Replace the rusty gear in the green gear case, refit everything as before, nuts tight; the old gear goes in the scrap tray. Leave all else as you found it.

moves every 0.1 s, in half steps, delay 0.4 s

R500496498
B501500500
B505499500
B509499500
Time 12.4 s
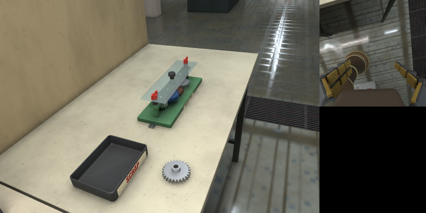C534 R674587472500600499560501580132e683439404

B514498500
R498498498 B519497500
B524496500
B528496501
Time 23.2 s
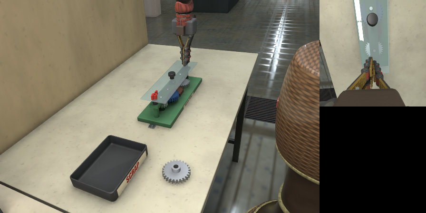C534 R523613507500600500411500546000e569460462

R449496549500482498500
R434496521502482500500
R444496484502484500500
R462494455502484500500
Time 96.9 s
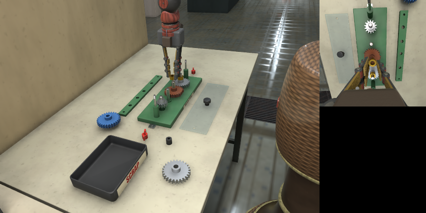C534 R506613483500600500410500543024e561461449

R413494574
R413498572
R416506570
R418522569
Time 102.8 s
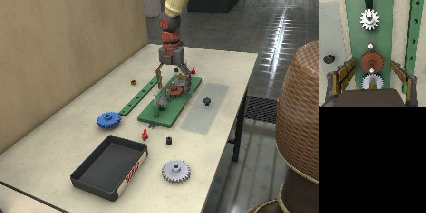C534 R506632483500600500410500543109e554474453

hold
hold
hold
hold
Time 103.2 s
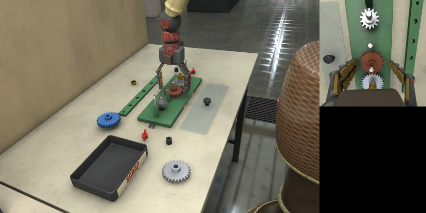C534 R506632483500600500410500543101e554474453

hold
hold
hold
hold
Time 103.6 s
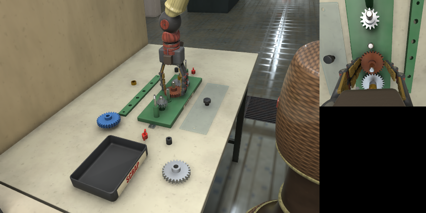C534 R506632483500600500410500543079e554474453

R502494500
R502478500
R502456500
R502434502
R504420501
R502416500
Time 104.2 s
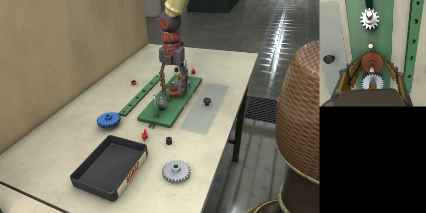C534 R506632483500600500410500543078e554474453

R500422498
R494438489
R487450473500504500500
R473464443500512500500
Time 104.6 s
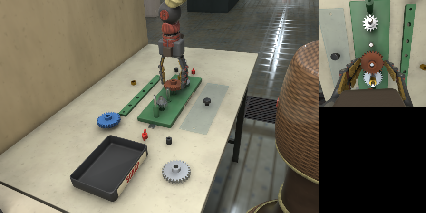C534 R507622483500600500410500543078e558467451

R460472416500520500500
R451482400500524500500
R448486397500528502500
R450492398498530502500
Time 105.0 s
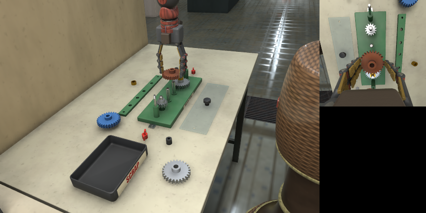C534 R505610481500600500410500544078e562459447

R449494400498530502500
R449494400498530502500
R450494398498530502500
R450494398498530502500
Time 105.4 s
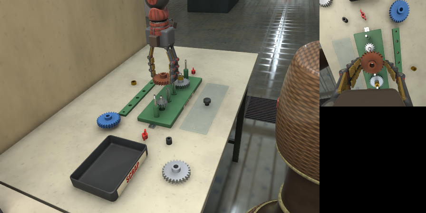C534 R495607462500600501419500558078e558457436

R450492398498530502500
R450492398498530502500
R450494398498530502500
R450494398500530502500
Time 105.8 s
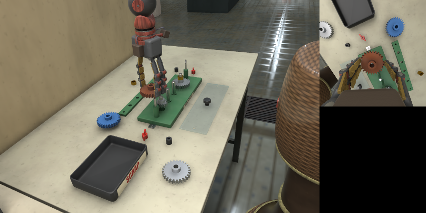C534 R485607442500600500433500574078e553458425

R450494398500530500500
R448496399498530502500
R451506400498530502500
R453520404498530502500
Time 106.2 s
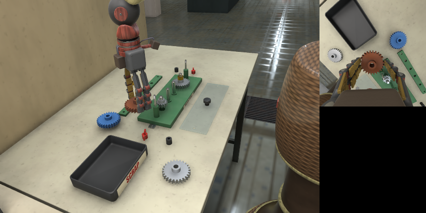C534 R474607421500600500450500587078e548462414

R456532409498528502500
R468548430498522502500
R479556455500514502500
R492548480500508502500
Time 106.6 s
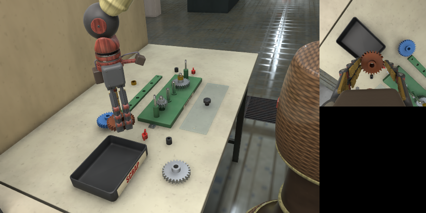C534 R464607402500600500467500595078e542468403

R501530496
R504512503
R505506503
hold
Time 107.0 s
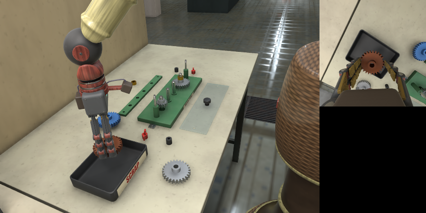C534 R455618385501600501486500599078e535479394

hold
hold
hold
hold
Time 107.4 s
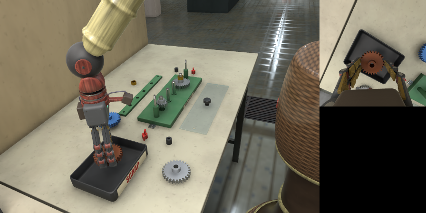C534 R455623384500600500487500599078e533483394

hold
R504510503
R503528505
R503546507
R501548506
R503538507
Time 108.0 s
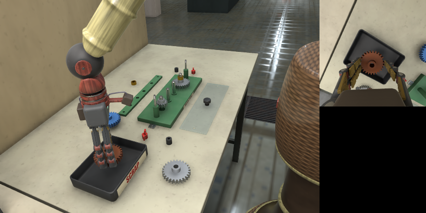C534 R455624384500600500487500599078e533483394

R505522505
R502506502
R504500501
R502498500
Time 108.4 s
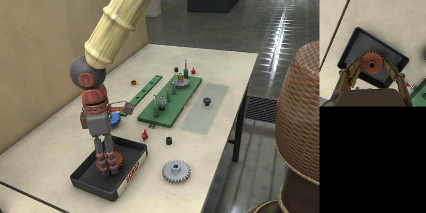C534 R454633385500600500487500599078e530490394

R502494500
hold
hold
R504496501500500500531
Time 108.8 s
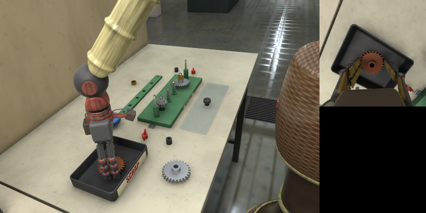C534 R455637386500600500487500599078e529493394

hold
hold
hold
hold
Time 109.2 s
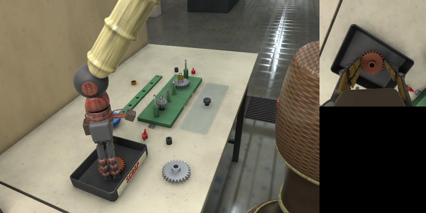C534 R455637386500600500487500599078e529493394

hold
hold
R502496498
R502486498
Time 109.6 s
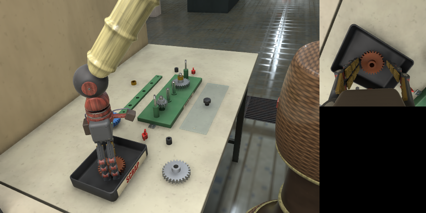C534 R455637386500600500487500599096e529493394

R502466500
R502442500
R504426501
R516426499500494500500
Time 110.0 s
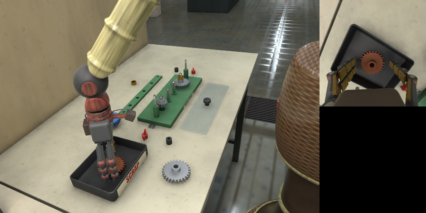C534 R455637386500600500487500599109e529493394

R538442496500482500500
R569462492500466500500
R595476487500450500500
R612486484500438500500
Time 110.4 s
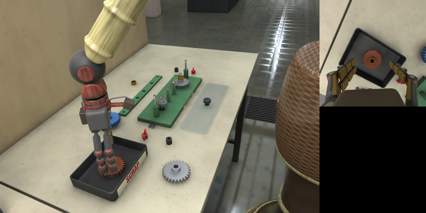C534 R455626386500600500487500599109e532486395

R618492484500434498500
R618500484500434498500
R615506485500434498500
R605518487500440498500
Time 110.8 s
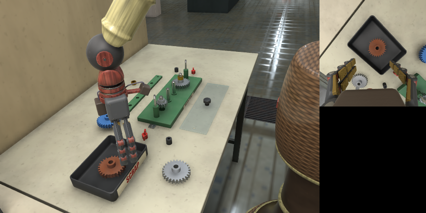C534 R469619384499600500461500592109e540474394

R586532487500452498500
R557538491500468498500
R529534498
R506522499500496500500
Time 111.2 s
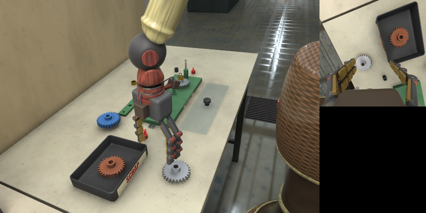C534 R493620380499600500423499564109e550464392

R504514501
R502504500
R504498501
hold
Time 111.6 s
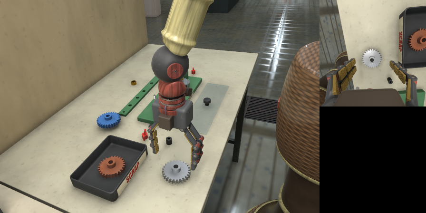C534 R502628379500600500412500548109e551465389

hold
hold
R502514498500500500464
R505530497500498500500
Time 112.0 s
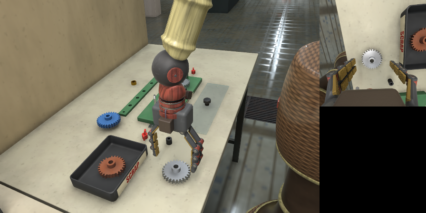C534 R502629379500600500412500548109e550467389

R507540497
R502532498
R502520500
R504510501
hold
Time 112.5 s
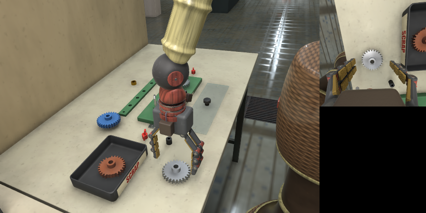C534 R503633379500600500412500547109e549469388

hold
hold
hold
hold
